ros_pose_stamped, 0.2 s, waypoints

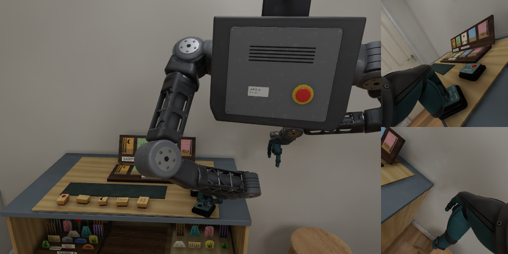R 393 -60 122, -1 0 -100, 94 34 -1, 53, tips 15 0 124, 15 93 125, 6 44 74, -10 40 66. L 95 195 40, 17 32 -93, -18 -92 -35, 0, tips 21 -44 81, 18 -47 124, 6 -44 75, -10 -40 66. Base. Camera -770 50 652, 92 22 -33, 24 -97 2
right_pose: {position: {x: 0.3934, y: -0.0603, z: 0.1223}, orientation: {x: -0.576, y: -0.817, z: 0.002, w: 0.006}}
right_gripper: {position: 0.0532}
right_thumb: {thumb_x: 0.0152, thumb_y: 0.0002, thumb_z: 0.1245}
right_index: {index_x: 0.0152, index_y: 0.0933, index_z: 0.1253}
right_middle: {middle_x: 0.0063, middle_y: 0.0436, middle_z: 0.0745}
right_ring: {ring_x: -0.0100, ring_y: 0.0405, ring_z: 0.0664}
left_pose: {position: {x: 0.0952, y: 0.1951, z: 0.0397}, orientation: {x: -0.978, y: 0.101, z: -0.069, w: 0.170}}
left_gripper: {position: 0.0000}
left_thumb: {thumb_x: 0.0213, thumb_y: -0.0437, thumb_z: 0.0806}
left_index: {index_x: 0.0176, index_y: -0.0468, index_z: 0.1242}
left_middle: {middle_x: 0.0057, middle_y: -0.0439, middle_z: 0.0746}
left_ring: {ring_x: -0.0098, ring_y: -0.0403, ring_z: 0.0664}
base: {forward: 0.0000, left: 0.0000, turn_left: 0.000}

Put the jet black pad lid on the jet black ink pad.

right_pose: {position: {x: 0.3935, y: -0.0601, z: 0.1222}, orientation: {x: -0.576, y: -0.817, z: 0.002, w: 0.006}}
right_gripper: {position: 0.0533}
right_thumb: {thumb_x: 0.0151, thumb_y: -0.0001, thumb_z: 0.1245}
right_middle: {middle_x: 0.0063, middle_y: 0.0444, middle_z: 0.0743}
right_ring: {ring_x: -0.0100, ring_y: 0.0406, ring_z: 0.0664}
left_pose: {position: {x: 0.0977, y: 0.1964, z: 0.0493}, orientation: {x: -0.978, y: 0.102, z: -0.067, w: 0.167}}
left_thumb: {thumb_x: 0.0212, thumb_y: -0.0439, thumb_z: 0.0807}
left_index: {index_x: 0.0166, index_y: -0.0492, index_z: 0.1250}
left_middle: {middle_x: 0.0057, middle_y: -0.0439, middle_z: 0.0745}
left_ring: {ring_x: -0.0099, ring_y: -0.0404, ring_z: 0.0665}
